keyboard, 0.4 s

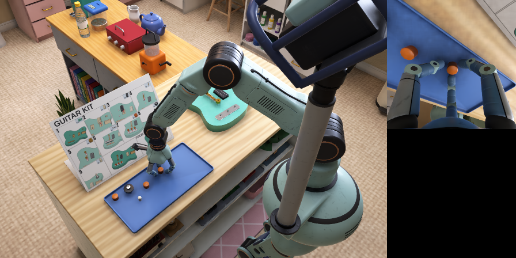R -117 1084 777, 0 100 0, 67 0 74, 33, tips 0 -25 146, 21 12 146, -21 12 146. Base. Camera 1105, 1 74 68, 100 -1 0

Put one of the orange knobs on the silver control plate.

> x11 thumb 0 7 0 index -5 -3 0 middle 5 -3 0
